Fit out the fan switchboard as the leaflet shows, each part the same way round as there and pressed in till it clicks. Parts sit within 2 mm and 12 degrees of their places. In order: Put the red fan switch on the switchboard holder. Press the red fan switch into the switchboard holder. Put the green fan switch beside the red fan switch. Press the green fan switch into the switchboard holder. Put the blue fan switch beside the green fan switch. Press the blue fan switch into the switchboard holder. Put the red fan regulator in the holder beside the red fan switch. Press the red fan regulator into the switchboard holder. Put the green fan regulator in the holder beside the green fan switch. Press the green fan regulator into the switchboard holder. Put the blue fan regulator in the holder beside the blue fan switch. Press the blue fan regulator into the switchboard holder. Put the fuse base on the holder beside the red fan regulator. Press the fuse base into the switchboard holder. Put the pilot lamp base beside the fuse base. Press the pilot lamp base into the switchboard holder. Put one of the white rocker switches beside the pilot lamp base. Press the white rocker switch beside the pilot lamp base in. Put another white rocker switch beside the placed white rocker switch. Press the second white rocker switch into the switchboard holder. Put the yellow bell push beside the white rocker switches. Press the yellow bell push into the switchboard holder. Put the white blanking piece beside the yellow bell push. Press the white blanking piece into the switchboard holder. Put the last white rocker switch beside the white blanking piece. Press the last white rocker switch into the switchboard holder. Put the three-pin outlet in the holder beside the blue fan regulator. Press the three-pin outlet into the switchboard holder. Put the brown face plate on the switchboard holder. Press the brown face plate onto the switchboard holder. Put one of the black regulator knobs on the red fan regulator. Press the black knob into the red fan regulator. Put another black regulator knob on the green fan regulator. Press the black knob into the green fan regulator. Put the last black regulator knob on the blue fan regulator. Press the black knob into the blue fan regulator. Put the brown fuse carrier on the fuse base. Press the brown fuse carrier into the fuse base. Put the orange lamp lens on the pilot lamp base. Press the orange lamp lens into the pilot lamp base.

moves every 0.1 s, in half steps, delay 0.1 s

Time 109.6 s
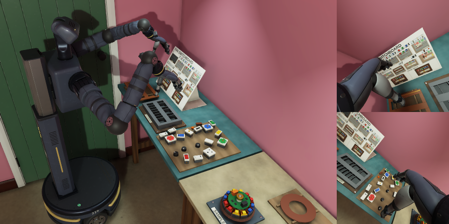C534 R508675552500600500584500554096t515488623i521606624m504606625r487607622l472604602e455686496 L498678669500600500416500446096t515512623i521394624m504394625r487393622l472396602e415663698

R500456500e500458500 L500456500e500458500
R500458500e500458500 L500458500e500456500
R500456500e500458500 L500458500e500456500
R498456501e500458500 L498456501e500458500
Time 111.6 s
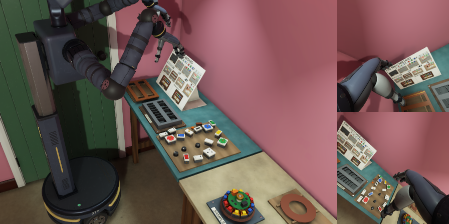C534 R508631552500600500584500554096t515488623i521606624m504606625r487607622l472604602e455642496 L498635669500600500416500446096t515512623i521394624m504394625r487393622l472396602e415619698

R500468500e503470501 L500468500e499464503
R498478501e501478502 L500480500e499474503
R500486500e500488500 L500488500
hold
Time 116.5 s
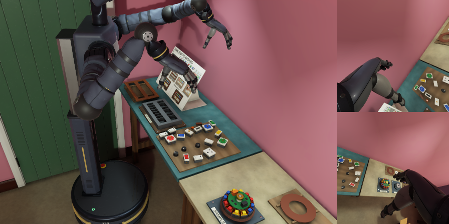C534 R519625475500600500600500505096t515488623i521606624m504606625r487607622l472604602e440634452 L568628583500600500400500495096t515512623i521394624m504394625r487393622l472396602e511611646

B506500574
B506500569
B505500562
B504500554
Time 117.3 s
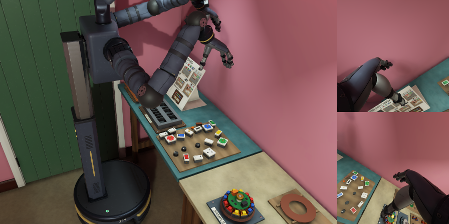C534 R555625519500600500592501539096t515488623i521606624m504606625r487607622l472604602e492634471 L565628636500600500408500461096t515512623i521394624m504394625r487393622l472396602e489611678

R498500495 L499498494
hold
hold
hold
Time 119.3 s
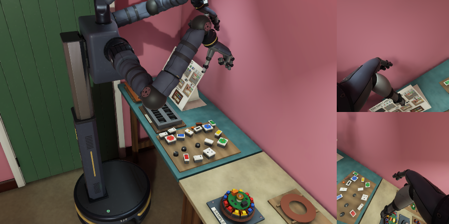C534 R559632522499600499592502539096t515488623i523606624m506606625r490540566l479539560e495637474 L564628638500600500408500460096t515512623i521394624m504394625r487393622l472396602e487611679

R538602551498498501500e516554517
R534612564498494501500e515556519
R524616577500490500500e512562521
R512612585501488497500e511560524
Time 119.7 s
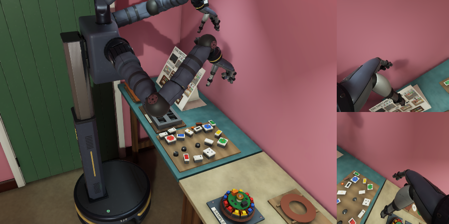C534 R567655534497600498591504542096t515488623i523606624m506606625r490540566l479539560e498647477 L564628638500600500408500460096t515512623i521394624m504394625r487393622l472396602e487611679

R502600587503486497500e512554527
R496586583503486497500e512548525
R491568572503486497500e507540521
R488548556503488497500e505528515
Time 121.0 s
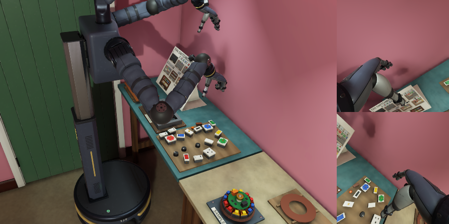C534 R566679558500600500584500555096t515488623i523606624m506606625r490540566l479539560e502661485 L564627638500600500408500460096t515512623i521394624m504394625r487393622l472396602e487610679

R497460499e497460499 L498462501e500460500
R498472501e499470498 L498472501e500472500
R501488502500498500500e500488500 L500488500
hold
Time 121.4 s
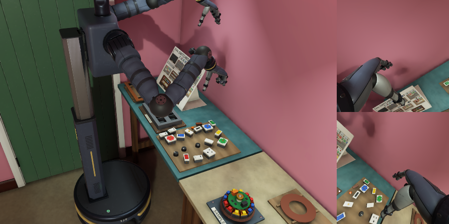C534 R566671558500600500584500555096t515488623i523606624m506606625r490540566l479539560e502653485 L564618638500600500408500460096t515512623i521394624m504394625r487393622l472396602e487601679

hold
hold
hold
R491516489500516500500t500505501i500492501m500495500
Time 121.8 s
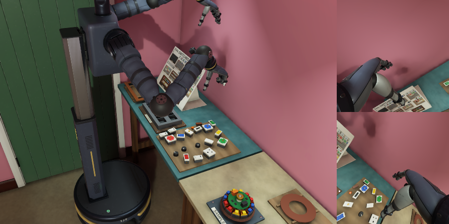C534 R566671558500600500583500555096t515488623i523606624m506606625r490540566l479539560e502653485 L564618638500600500408500460096t515512623i521394624m504394625r487393622l472396602e487601679

R481538478500532500500t500512501i500485501m500488500
R472560467500548500500t500511501i501486501m500488500
R467574456500562500500t500513500i501489500m500488500
R463582453500568500500t500512500i500489500m500488500
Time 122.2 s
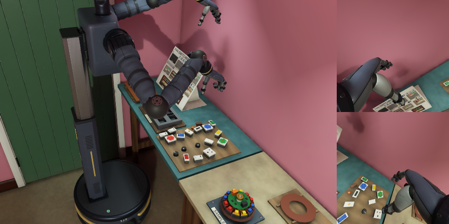C534 R563678554500600500593500536081t515498624i523592626m506596625r490540566l479539560e496654481 L564618638500600500408500460096t515512623i521394624m504394625r487393622l472396602e487601679

R463584453500570500500t500512500i500496500m500488500
R463584453498570501500t500506500i500496500m500495500
R461584454498570501500t500499500i500500499
R461584454498570501500t500509499i500493499m500496499r500500499l500500499
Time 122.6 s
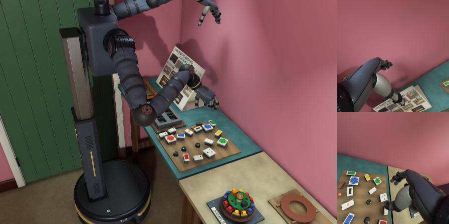C534 R555696543500600501599500485058t515511624i524584626m506583625r490540566l479539560e484664482 L564618637500600500408500460096t515512623i521394624m504394625r487393622l472396602e487601679

R462586451498568501500t500502500i500498500m500498500
R462586451498568501500t500511499i500494500m500494499l500500499
R461586452498570501500t500497500i500502500m500500501
R463586453498570501500i500502500m500501500r500500501
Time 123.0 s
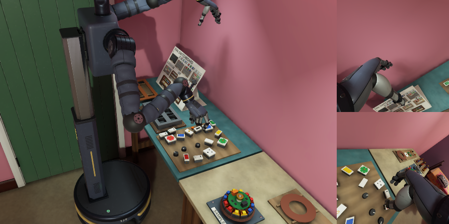C534 R547715533500600501578500438049t515516624i524579625m506580625r490540566l479539559e473676488 L564618638500600500408500460096t515512623i521394624m504394625r487393622l472396602e487601679

R464586455498570501500l500500501e463548545
R462584456499570503500e469542547
R464580455501566502500e471538548
R471564465500552500500e478530539
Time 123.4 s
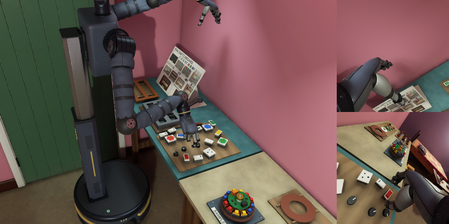C534 R539733522500600500536500407054t515513624i524581625m506581625r490540566l479539560e465687497 L564618638500600500408500460096t515512623i521394624m504394625r487393622l472396602e487601679

R478544477498536501500
R490522487498518501500
hold
R500500500500500500500
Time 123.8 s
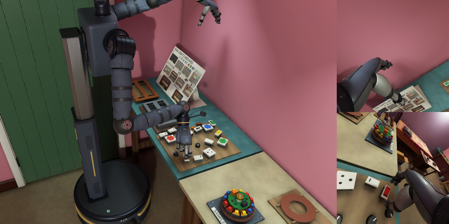C534 R534743516500600500508500400054t515512624i524581625m506581625r490540567l478539560e461691503 L564618638500600500408500460096t515512623i521394624m504394625r487393622l472396602e487601679

hold
hold
hold
R501498502
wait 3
R504526498
R507550497
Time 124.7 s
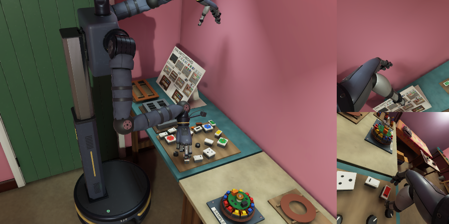C534 R534743517500600500508500400054t515512624i524581625m506581625r490540567l478539560e461692504 L564618638500600500408500460096t515512623i521394624m504394625r487393622l472396602e487601679

R505546498
R502528499
R498514501
hold
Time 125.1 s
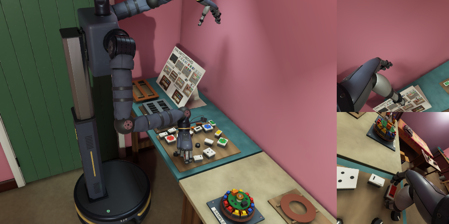C534 R535752516500600500508500400054t515512624i524581625m506581625r490540567l478539560e461693506 L564618638500600500408500460096t515512623i521394624m504394625r487393622l472396602e487601679

hold
hold
Rt500505500i500496500m500496500
Rt500506500i500489500m500489500
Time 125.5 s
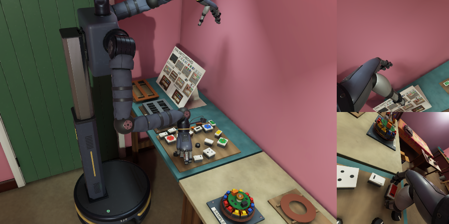C534 R535753516500600500508500400054t515512624i524581625m506581625r490540567l478539560e461693506 L564618638500600500408500460096t515512623i521394624m504394625r487393622l472396602e487601679

Ri500493500
Rt500504500i500495500m500495500
Rt500507500i500498500r500500499l500500499
Rt502524495i499490498m500491497r500500497l500500498
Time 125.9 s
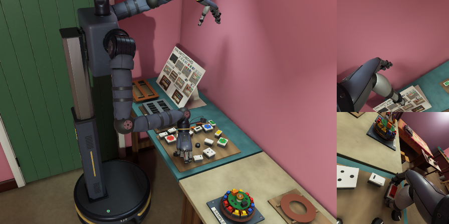C534 R535753516500600500508500400041t515517624i524573625m506573625r490540567l478539560e461693506 L564618638500600500408500460096t515512623i521394624m504394625r487393622l472396602e487601679

Rt503538487i498482495m500483493l501500497
Rt504540485i497479494m499480492r500500497
R500496500t504540484i497476493m499477491r500500497l501501497
R500484500t504538486m499478492r500500497
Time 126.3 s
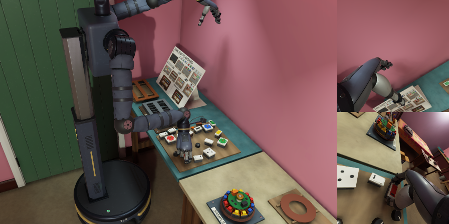C534 R535753516500600500508500400036t515522624i523573625m506573625r490540563l479539557e461693506 L564618638500600500408500460096t515512623i521394624m504394625r487393622l472396602e487601679

R500468500t503535488i498478494m500480493r500500497l501500498
R499452498t502531490i499482495m499483494r500500497l500500498e504490485
R498442505500498500500t502525493i499486497m499487496l500500498e507488481
R491446537499482503500t501520495i499489498m499489497r500501497l500500498
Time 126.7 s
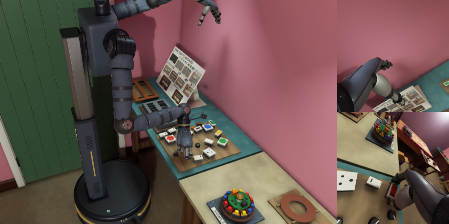C534 R535744516500600500508500400036t515521624i524572625m506572625r490540560l479540554e461692504 L564618638500600500408500460096t515512623i521394624m504394625r487393622l472396602e487601679

R480456573495466504500t501516497i499490499m500491498l500501498
R474468598494456505500t501514497i499491498m500492498
R471478610495452504500r499501499e517506512
R468488613495450504500l500501499e520508520
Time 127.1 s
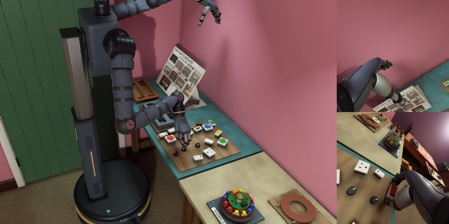C534 R531736532498600496534497406038t515519624i524572626m506572625r490541557l478541552e463691504 L564618637500600500408500460096t515512623i521394624m504394625r487393622l472396602e487601679

R469496615495450502500t502521496i499489498m500489497r500502499e520514530
R467502616495452502500t502529492i498485496m500485495e522518538
R467502616495450502500t503531491i498484496m499484495e519520546
R467500616495450502500t503530491m499485495e491528561
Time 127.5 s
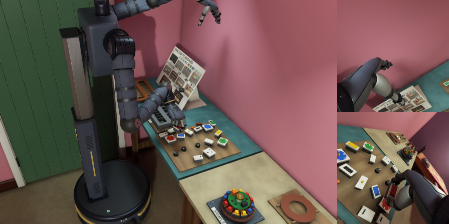C534 R524735557498600490566494425037t515520624i524571625m507571625r490542556l478542551e468694510 L564618637500600500408500460096t515512623i521394624m504394625r487393622l472396602e487601679

R467500616494450501500t503529492i499485496e460534580
R465500615494450501500t502528492m500486495e451530582
R465500615493450499500t502526494i499487497m500487496e476520568
R466500614495452498500t502524494i498488497m499488496e505512555
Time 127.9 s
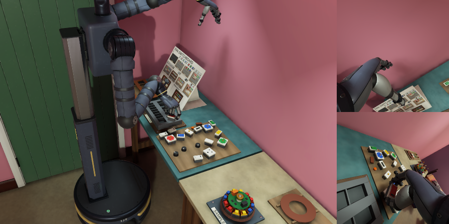C534 R516735583502599485589492456037t515520624i524571625m506571625r490542556l478542551e462701526 L564618638500600500408500460096t515512623i521394624m504394625r487393622l472396602e487601679

R468502613495452498500t502522495i498489498m499489497
R468502613495450498500t502520496i499490498m499490497
R466500614497450497500t502519496
R465502615497450497500t501519496e520502554
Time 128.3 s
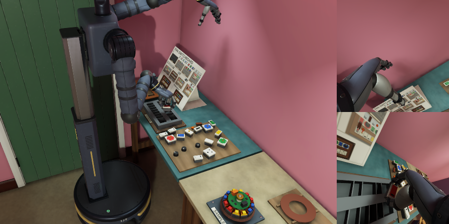C534 R510735608510598482599488492037t515520624i524571625m506572625r490542556l478542551e464703538 L564618637500600500408500460096t515512623i521394624m504394625r487393622l472396602e487601679

R464504613496450495500i499490498m500491497e523500555
R466510612496450495500t501520496i499489498m500490497e520496554
R469518606498452496500t501521495m500489496e517494552
R475518584499462498500e514496540
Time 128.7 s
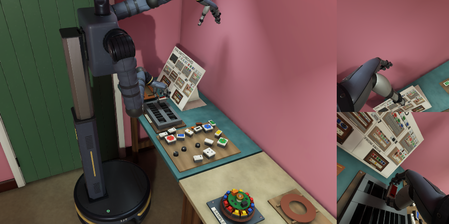C534 R502736633520596483594485529037t515519624i524571626m506571625r490542556l478542551e468703551 L564618638500600500408500460096t515512623i521394624m504394625r487393622l472396602e487601679

R481518555499474498500e510496526
R490520526
R497526508t502521495
R500518500
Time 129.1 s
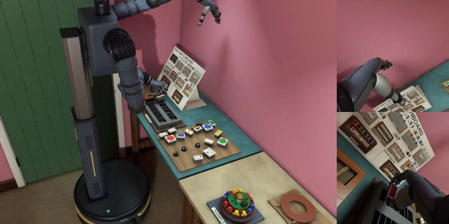C534 R499741643524596486588484544037t515519624i524571626m506571625r490542556l478542551e470702558 L564618638500600500408500460096t515512623i521394624m504394625r487393622l472396602e487601679

hold
R501500497500498500500
hold
hold
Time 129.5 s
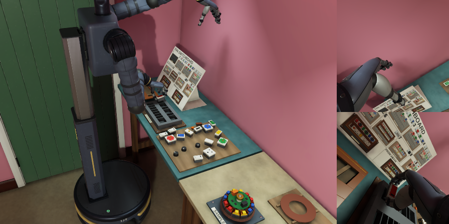C534 R499742643524596486588484545037t515519624i524571626m506571625r490542556l478542551e470702557 L564618638500600500408500460096t515512623i521394624m504394625r487393622l472396602e487601679

hold
hold
hold
R499500498
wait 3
R501504502
R503508503
R504510500
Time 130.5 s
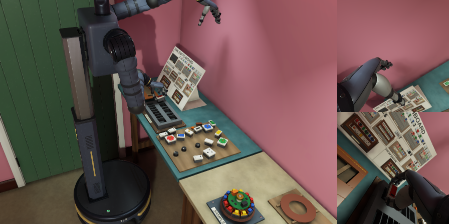C534 R499743643524596486588484545037t515519624i524571626m506571625r490542556l478542551e470702557 L564618638500600500408500460096t515512623i521394624m504394625r487393622l472396602e487601679

R500510500
R496506502
R493502503
R492502502
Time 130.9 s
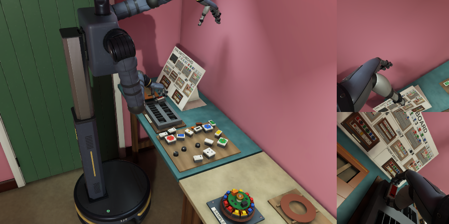C534 R500744643524596486588484545037t515519624i524571626m506571625r490542556l478542551e470702557 L564618638500600500408500460096t515512623i521394624m504394625r487393622l472396602e487601679

R492502502503500501500
R499504498508502512500
R506508493514502522500
R507510492519502527500t502521495i498488497
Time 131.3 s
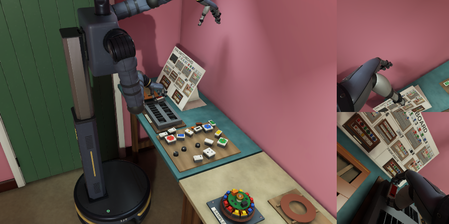C534 R499745643521597489589486544037t515520624i524572626m506572625r490542556l478542551e469702557 L564618638500600500408500460096t515512623i521394624m504394625r487393622l472396602e487601679

R510510493516502526500
R506506495513500518500t502522495
R505504496507500510500t502524494i499487496m499488496
Rt503525493i499486496m499487496
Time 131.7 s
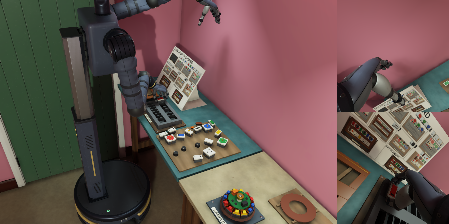C534 R500747643504600500591496542037t515520624i524571626m506572625r490542556l478542551e470702551 L564618637500600500408500460096t515512623i521394624m504394625r487393622l472396602e487601679

Rt502526493
Rt503529492i498485496m500486495
hold
Rt502522495i499488498m500489497
Rt500508499i500496499m500496499
R502500499t500499500i500501500m499501500
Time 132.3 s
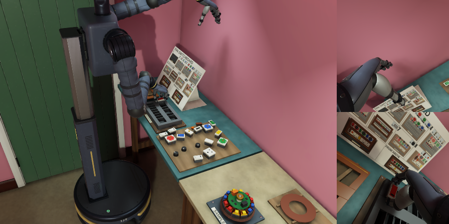C534 R500747642502600501591498542037t516520624i524571625m506571625r490542556l478542551e471702550 L564618638500600500408500460096t515512623i521394624m504394625r487393622l472396602e487601679

Rt500498500i500502500m499502500
Rt500497500i500503500m499503500
R500498500t500497500i500504500m500504500
R500496500t500496500i500505500m501505500r500500503l500499504
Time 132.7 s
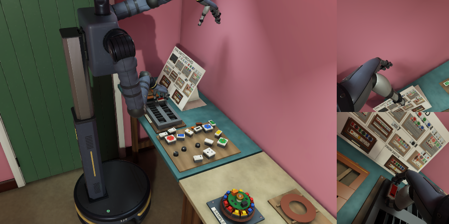C534 R500747642502600501591498542043t516517624i524574625m505574625r490542556l478542551e471702550 L564618638500600500408500460096t515512623i521394624m504394625r487393622l472396602e487601679

R498488501t500498500i500504500m501504500r500499504l500499503
R498478501r499500505l501498506
R497470499504500494500r500499504l500499503e506500493
R496470495504500489500r500500503l500500503
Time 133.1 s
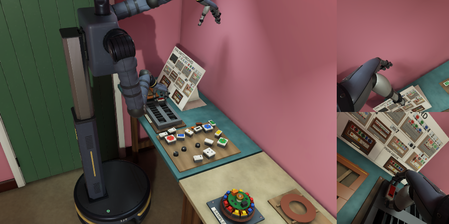C534 R500743642503600501591497542050t516514624i524579625m506579625r490542561l479540556e471702550 L564618638500600500408500460096t515512623i521394624m504394625r487393622l472396602e487601679

R496482495503500492500r500500502l500500502
Rr500500502
hold
Rr500499501l501500501
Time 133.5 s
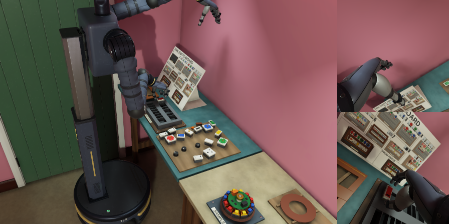C534 R500740642507600504591492542050t516514624i524579625m506579625r490541564l478540558e471703549 L564618638500600500408500460096t515512623i521394624m504394625r487393622l472396602e487601679

Rt499504500i500496500m500496500r500499502
Rt499512500i500488500m500488500
Rt500512500i500488500m500488500
Rt500511500i500488500m500488500
Rt500508500i500495500m500495500
